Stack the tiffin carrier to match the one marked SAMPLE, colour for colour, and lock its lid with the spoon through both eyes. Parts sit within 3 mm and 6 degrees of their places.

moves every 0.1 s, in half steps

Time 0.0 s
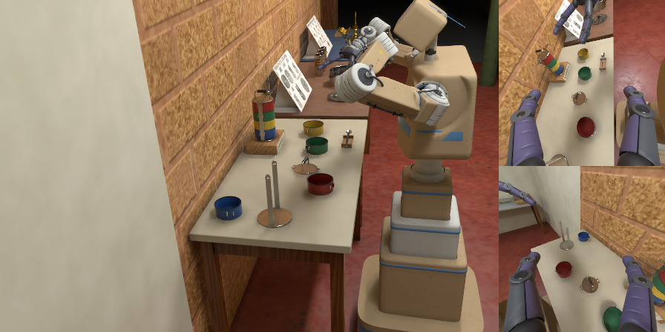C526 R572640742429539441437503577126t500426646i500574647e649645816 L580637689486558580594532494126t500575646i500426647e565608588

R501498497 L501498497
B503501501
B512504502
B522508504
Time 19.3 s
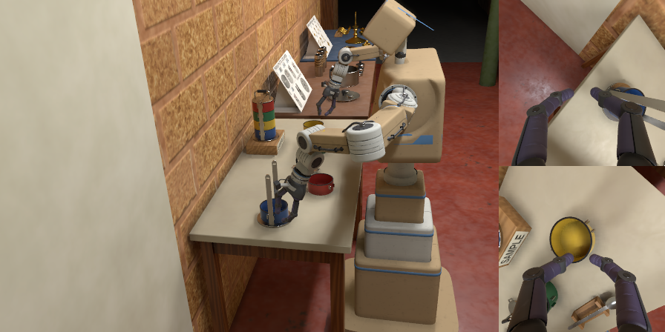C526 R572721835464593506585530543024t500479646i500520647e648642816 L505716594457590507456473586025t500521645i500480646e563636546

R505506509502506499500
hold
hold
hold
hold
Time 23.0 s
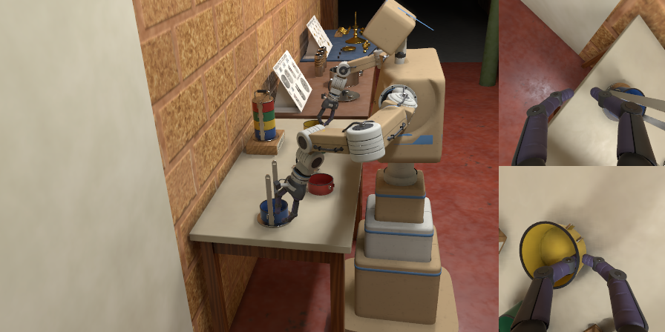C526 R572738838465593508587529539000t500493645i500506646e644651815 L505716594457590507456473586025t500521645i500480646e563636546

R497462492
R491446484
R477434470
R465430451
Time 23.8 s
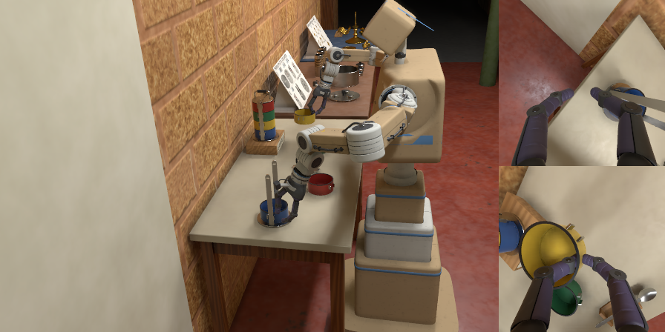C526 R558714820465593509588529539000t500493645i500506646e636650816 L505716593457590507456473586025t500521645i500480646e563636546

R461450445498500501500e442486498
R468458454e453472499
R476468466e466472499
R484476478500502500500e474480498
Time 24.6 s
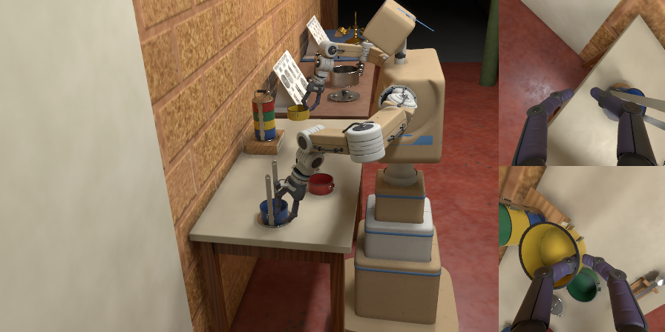C526 R551706810465593509588529538000t500493645i500506646e625643816 L505716593457590507456473586025t500521645i500480646e564636546

hold
hold
B498502501
B492508503
B483517506
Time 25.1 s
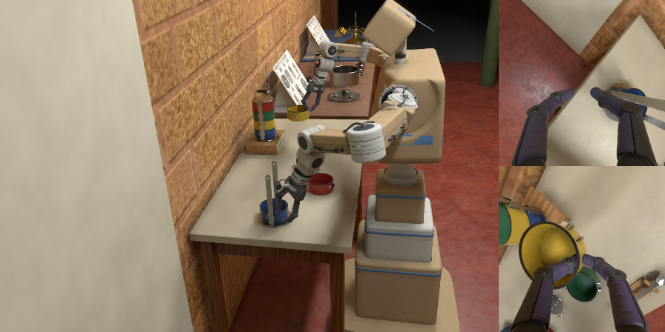C526 R551706809466593509588529538000t500493645i500506646e626643814 L506716592458590507456473586025t500521645i500480646e565636544

B474526510
R504492492 B466534513
L503498495 B460539515
B458541516
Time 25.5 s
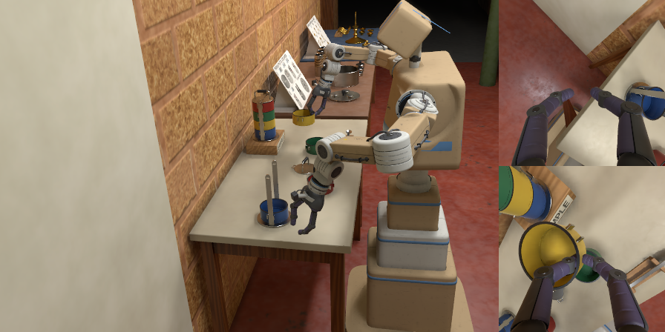C526 R556705790465593508586529541000t500493645i500506646e631643798 L519716571457590506453472584025t500521645i500480646e580636526

B457542517
B457542516
B460540515
B466534513
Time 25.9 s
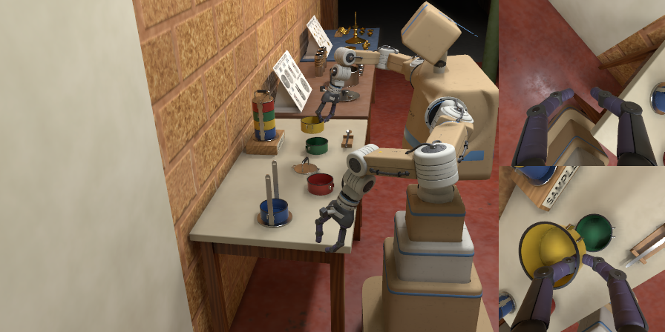C526 R564706766465593506585529545000t500493645i500506646e637644778 L536716546457590504449472582025t500521645i500480646e598636503

B473526511
B482518507
B492509503
B499510504
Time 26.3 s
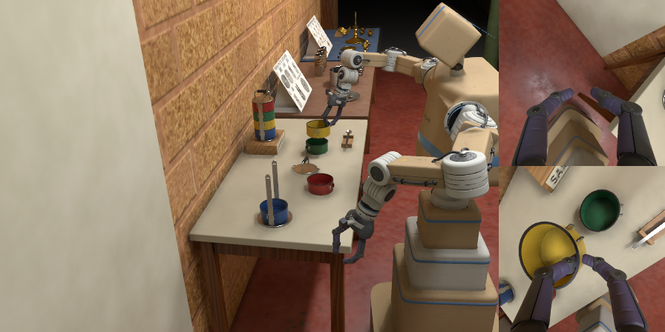C526 R567705755465593505584529547000t500493645i500506646e640644768 L544716534457590503448472581025t500521645i500480646e607636493

B504521509
B508535515
B511547520
B512555523
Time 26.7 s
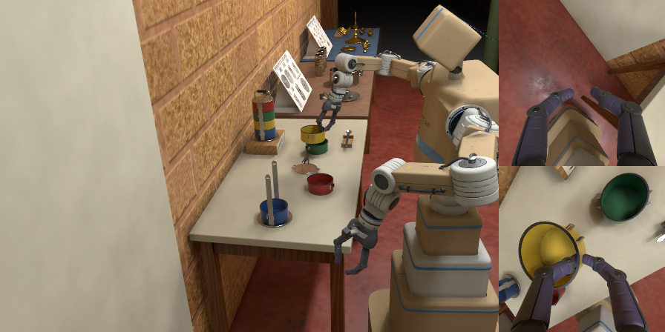C526 R557706739464593504582529550000t500493645i500506646e630644754 L543716517457590501444473579025t500521645i500480646e609636478

B512555523
B511550521
B509541517
B506527511
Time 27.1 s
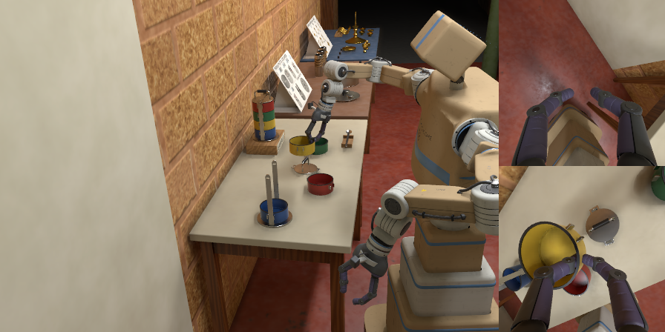C526 R545706715464593502579529554000t500493645i500506646e616644733 L543716493457590499440472575025t500521645i500480646e610636456

hold
hold
hold
hold
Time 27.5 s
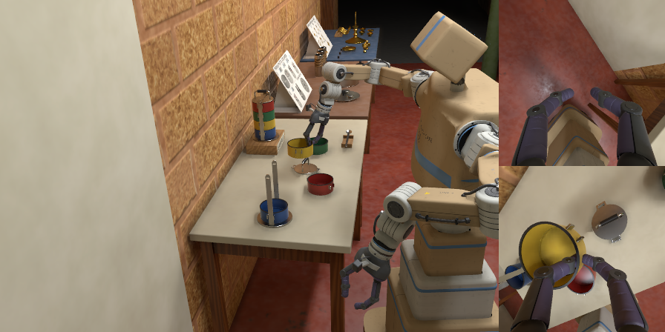C526 R542706710464593501578529555000t500493645i500506646e614644730 L543716488457590498439473575025t500521645i500480646e610636453

hold
hold
R502496500
hold
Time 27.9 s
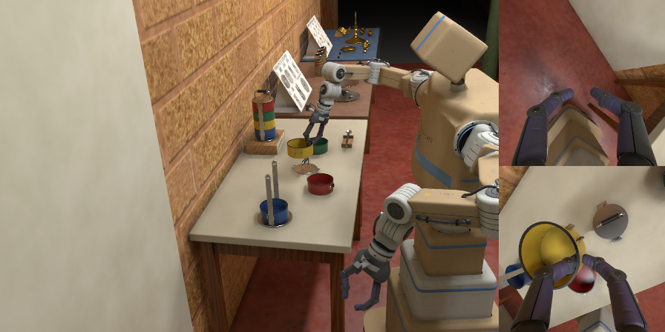C526 R542706709464593501578529555000t500493645i500506646e614644730 L543716487457590498439473575025t500521645i500480646e610636453

hold
hold
R497490490
R491482477
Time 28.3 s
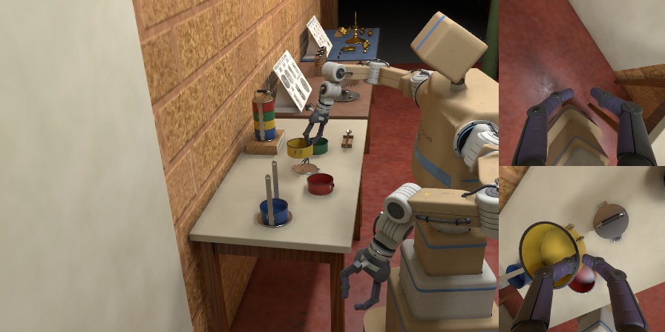C526 R542705708464593501578529555000t500493645i500506646e613643730 L543716488457590498439473575025t500521645i500480646e610636453

R483472458498502500500
R476462442496502500500
R468452427496502500500t500522487i500469481
R465448419496502500500
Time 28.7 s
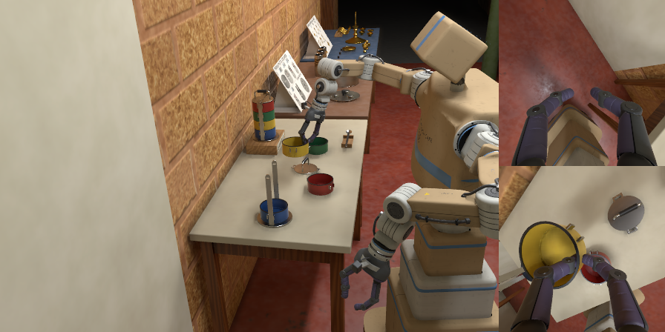C526 R536697696464593500579530554000t500493645i500506646e605637726 L543716488457590498439473575025t500521645i500480646e610636453

R463444413496502500500e439436452
R465446415496502500500e444430446
R463444413496502500500e449426439
R462446412496502500500e452428431
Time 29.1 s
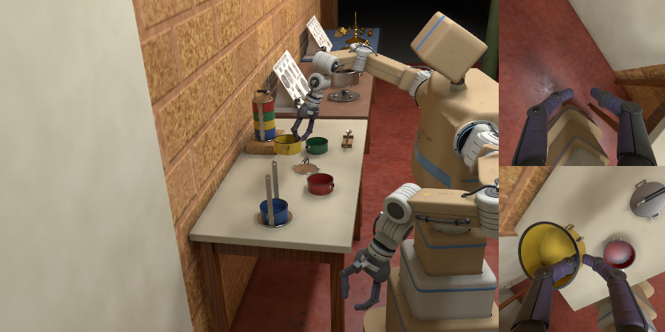C526 R528687678464593498580531551000t500493645i500506646e593623715 L543716488457590498439473575025t500521645i500480646e610636453

R462454410496502500500e455430422
R460462408e461436416
R460474406496500502500e462442406
R458482406498502502500e461462404
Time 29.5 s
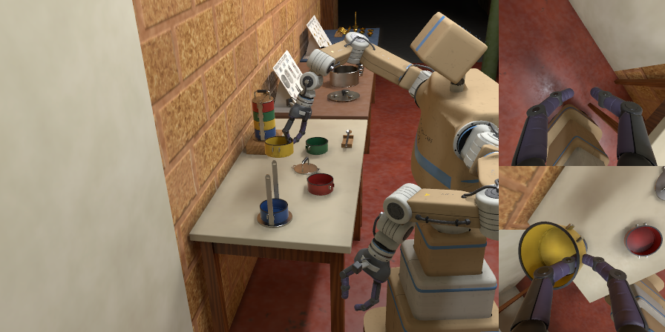C526 R519681658464593497580532550000t500493645i500506646e585609698 L543716487457590498439473575025t500521645i500480646e610636453

R460490412e460484406
R463498417e463502413
R471502433e472506427
R478502446
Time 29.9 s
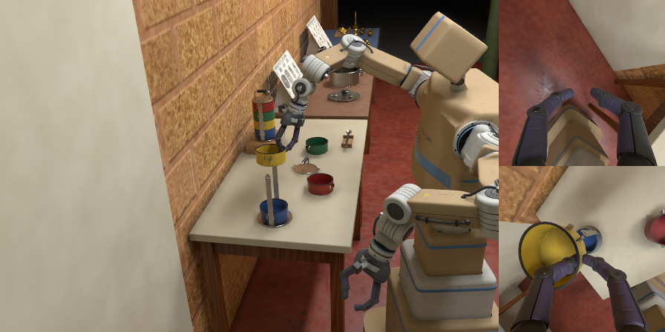C526 R511681642465594498581532550000t500493645i500506646e578607680 L543716487457590498439473575025t500521645i500480646e610636453

R486498461498502502500
R491498475
R497498488
hold
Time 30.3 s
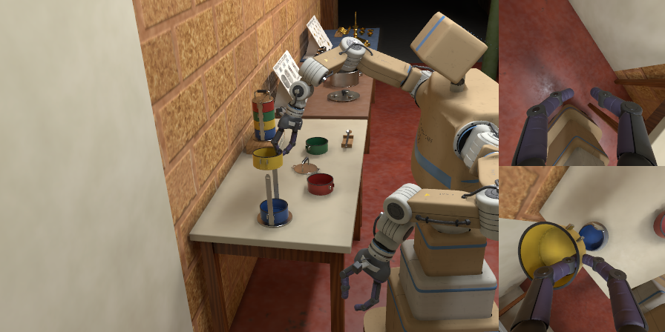C526 R509681637464593497581532549000t500493645i500506646e576608673 L543716487457590498439472575025t500521645i500480646e610636453

hold
hold
hold
hold
R505498506
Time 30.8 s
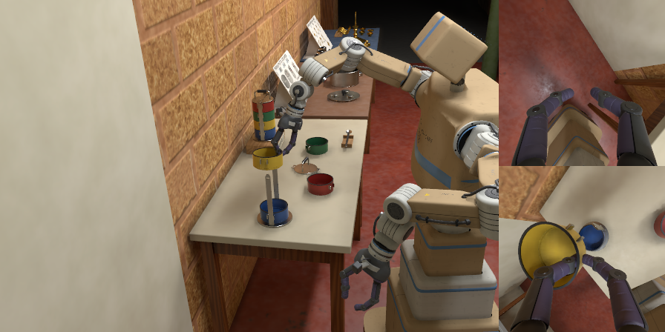C526 R509681637464593497581533549000t500493645i500506646e576608673 L543716487457590498439472575025t500521645i500480646e611636453

hold
hold
hold
R505502513
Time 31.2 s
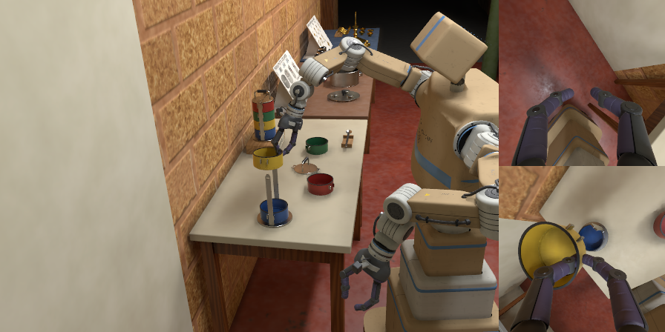C526 R509681638464593497581533549000t500493645i500506646e576608674 L543716487457590498439472575025t500521645i500480646e611636453

R511508523500500500500
R513514527
R511516523
R508516515
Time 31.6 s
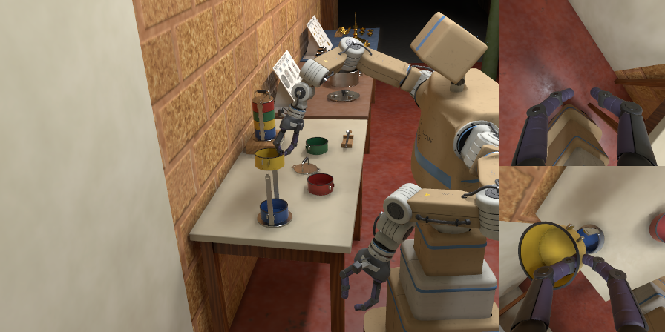C526 R511684642464593497581532549000t500493645i500506646e576609678 L543716488457590498439472575025t500521645i500480646e611636453

R505514510500500500500
R504514504502500500500
R504512504
R502508502504500500500
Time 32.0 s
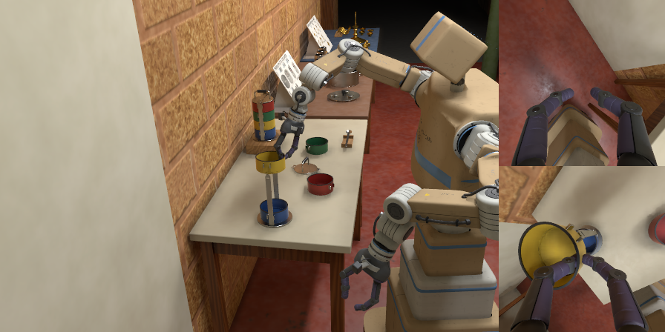C526 R511688643465594499581531549000t500493645i500506646e576611679 L543716487457590498439472575025t500521645i500480646e611636453

R502506500506500497500
R502504498508500497500
R502504498508500499500
R502508500506500499500
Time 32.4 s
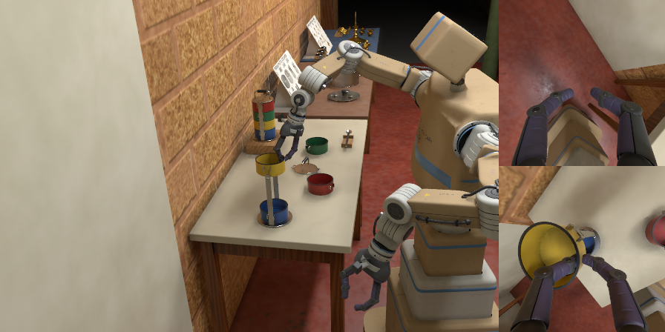C526 R511689643466594503582527551000t500493645i500506646e575611675 L543716487457590498439472575025t500521645i500480646e611636453

R502514500504500500500
R502522502
R504526502
R504522502
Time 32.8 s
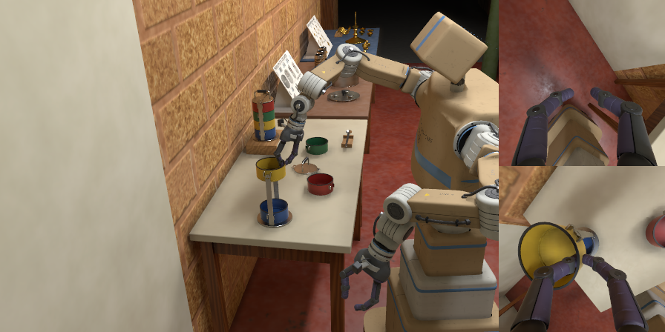C526 R511694642467594505582526551000t500493645i500506646e573614673 L543716487457590498439472575025t500521645i500480646e610636453

R502518502
R502510502
hold
hold
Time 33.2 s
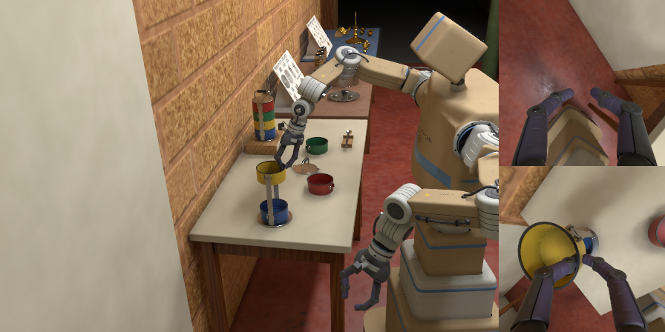C526 R511697642467594505582526551000t500493645i500506646e573615674 L543716487457590498439472575025t500521645i500480646e611636453

R502510502500500500500
R502528504
R504554504
R504572504502500498500
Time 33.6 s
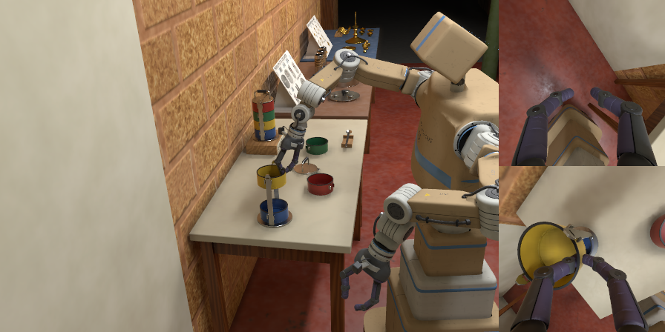C526 R511703642467594506582526551000t500493645i500506646e572619673 L543716487457590498439472575025t500521645i500480646e610636453

R504580502
R502576502
R504562502498500502500
R504548502
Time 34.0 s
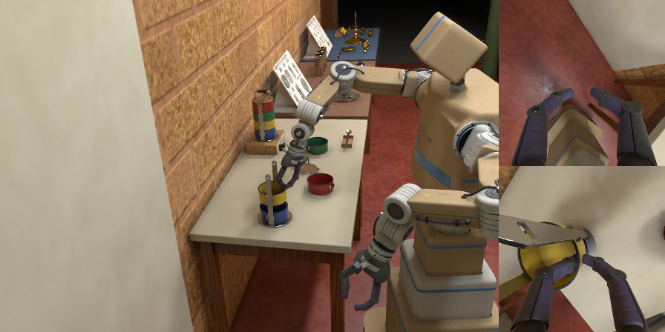C526 R511719642468595506582524551000t500493645i500506646e569629672 L543716487457590498439472575025t500521645i500480646e611636453

R502532504
R502520502
R502508502i500470482
hold
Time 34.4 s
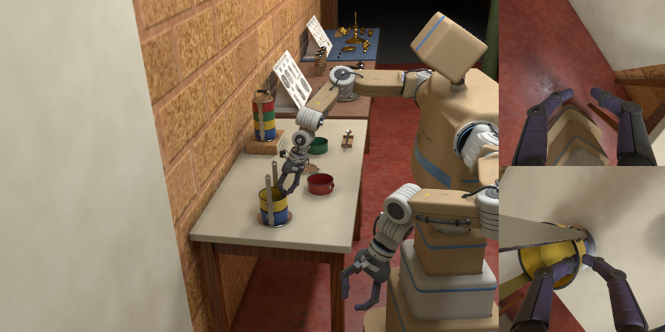C526 R511724642468595506582525551000t500493645i500506646e569632672 L543716487457590498439472575025t500521645i500480646e611636453

hold
hold
R502496502500500500500t500517490i500477487
Rt500506497i500492496
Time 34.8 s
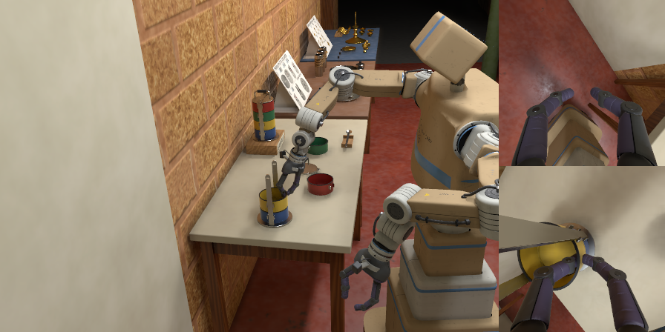C526 R511725643468595506582525551000t500493645i500506646e569633672 L543716487457590498439473575025t500521645i500480646e611636453

Rt500499500i500501500
Rt500497500i500503500
Rt500496500i500504500
Rt500487500i500513500
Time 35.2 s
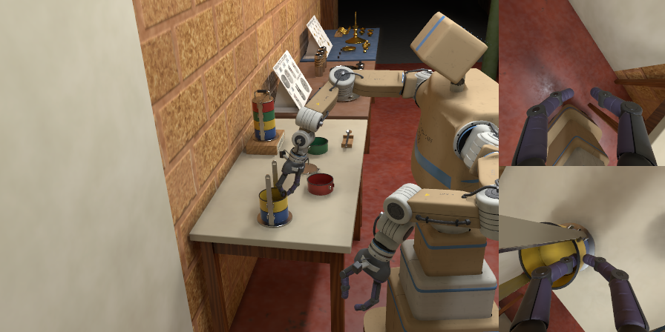C526 R511725643468595506582524551003t500489646i500509646e569633671 L543716487457590498439472575025t500521645i500480646e611636453

Rt500489500
R504498502t500493500i500509500
hold
hold
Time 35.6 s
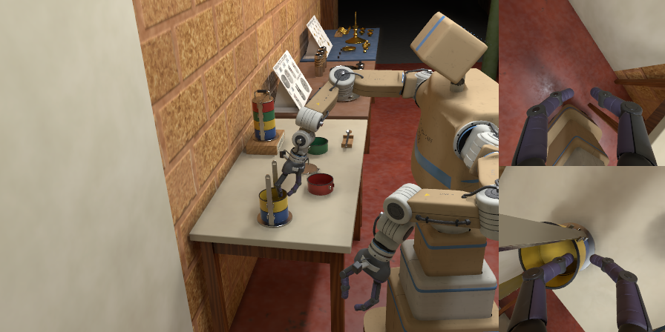C526 R511725643468595506582525551025t500479646i500521646e569633672 L543716487457590498439472575025t500521645i500480646e611636453

R502498502
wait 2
R502482502
R506466501
R524450497
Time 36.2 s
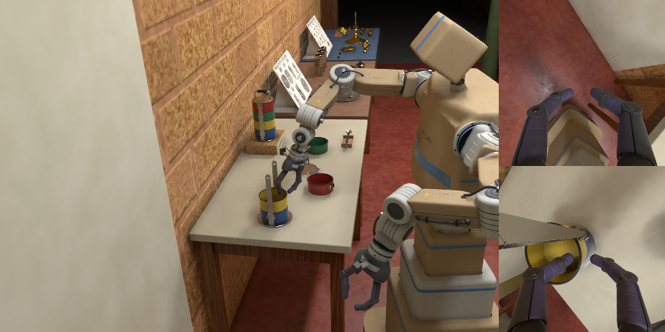C526 R512720642468595506582525551025t500479646i500521646e569631672 L543716487457590498439472575025t500521645i500480646e611636453

R542444498500502500500
R561458522496510500500
R570478555494518501500e524474574
R564494586492526501500
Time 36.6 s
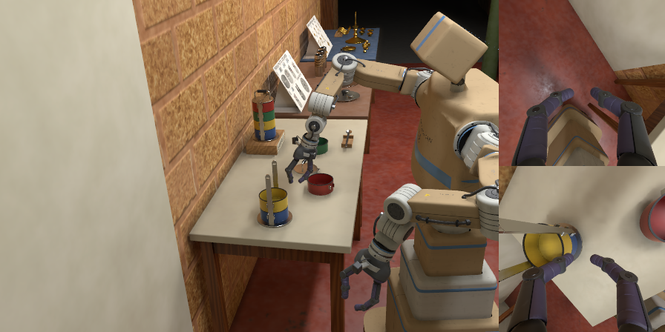C526 R524713649467594506586527544025t500479646i500521646e572624683 L543716487457590498439472575025t500521645i500480646e610636453

R551502603490530499500
R544508610488532499500
R540508610488532501500
R540506608490530501500
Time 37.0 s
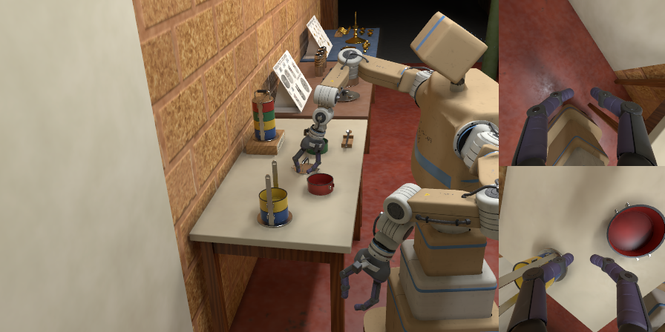C526 R532715671467594505593531521025t500479646i500521646e582625703 L543716488457590498439472575025t500521645i500480646e611636453

R542506610490530501500
R542506610490532501500e572510575
R540508610490532501500
R540506608490532503500
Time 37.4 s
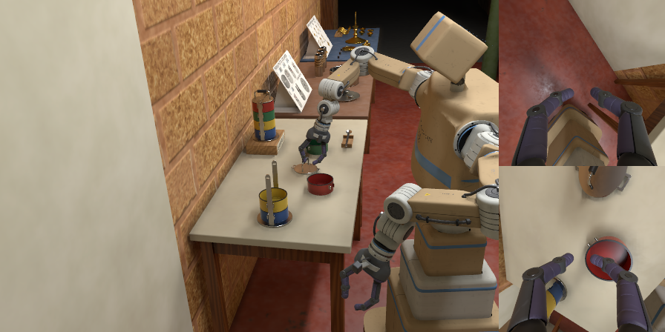C526 R539716691467594506595533500025t500479646i500521646e598628720 L543716488457590498439472575025t500521645i500480646e611636453

R542506608490530503500
R542506608488530501500
R540506606490530501500
R538506607490532503500
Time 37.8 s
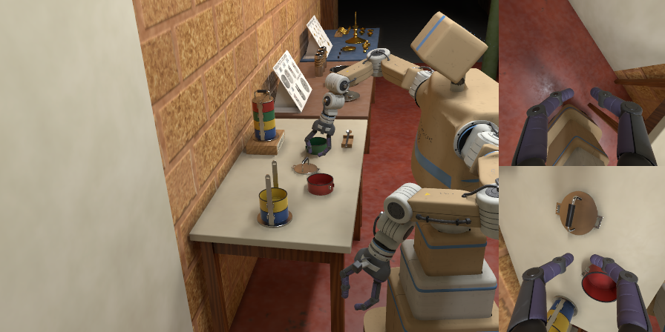C526 R548719716467594505591533474025t500479646i500521646e616634731 L543716488457590498439472575025t500521645i500480646e611636453

R540506606490532503500
R540506608490532501500
R540506610490532501500
R540506606490530503500
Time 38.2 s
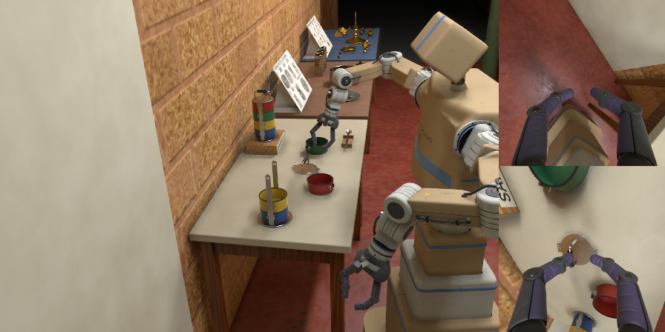C526 R556720739467594505582531452025t500479646i500521646e630638735 L543716488457590498439473575025t500521645i500480646e610636453

R542506606490530503500
R539504602492530503500
R534504595492528501500
R531502581494524501500
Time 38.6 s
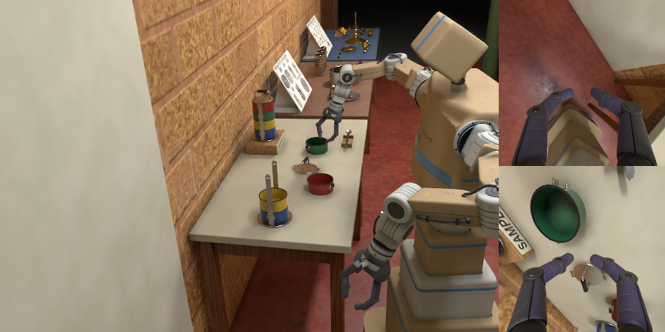C526 R564722760467594504570528434025t500479646i500521646e635641735 L543716488457590498439473575025t500521645i500480646e610636453

R523502562496520502500
R517500544498514502500
R513498531498510500500
hold
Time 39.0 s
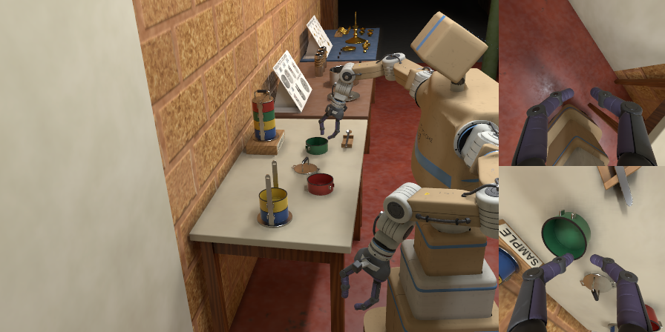C526 R567723769467594505563526427025t500479646i500521646e633641735 L543716488457590498439473575025t500521645i500480646e610636453

hold
R502496498
R502496500
hold
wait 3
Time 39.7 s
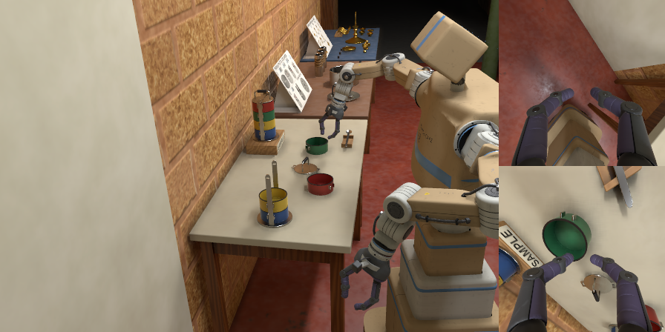C526 R567723769467594505563527427025t500479646i500521646e633641735 L543716488457590498439473575025t500521645i500480646e610636453

R502496496
R501496494
hold
hold
hold
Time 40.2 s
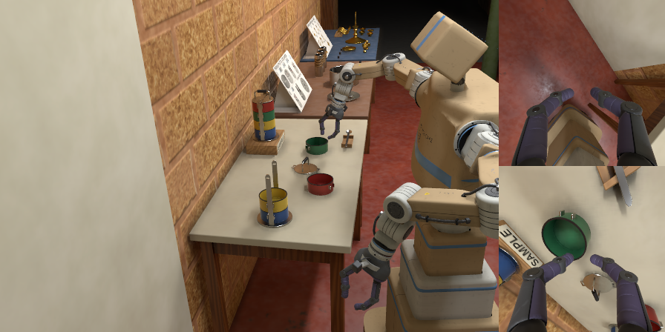C526 R567723768467594505563527427025t500479646i500521646e634641735 L543716488457590498439473575025t500521645i500480646e610636453

R500508498500502500500
R498522498
R496536498500504500500
R496546498
